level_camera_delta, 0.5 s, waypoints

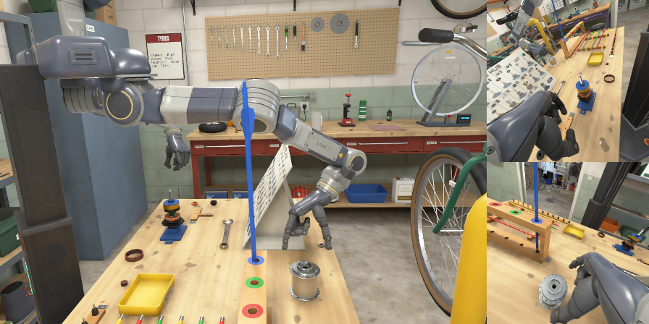R 140 415 755, -2 93 -37, -100 -1 5, 62, tips 15 -6 124, 15 100 125, 6 44 74, -10 40 66, -22 39 59. L -280 353 1231, -21 96 -18, -64 0 77, 17, tips 17 -25 107, 17 -70 108, 7 -43 74, -10 -40 66, -22 -39 60. Base. Camera 1393, -1 26 97, 100 3 0

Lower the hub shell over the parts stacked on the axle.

R505509489499493500499t500500500m500500500r500500500l500500500 L468495540502484499499t500500500m500500500r500500500l500500500 B500500500
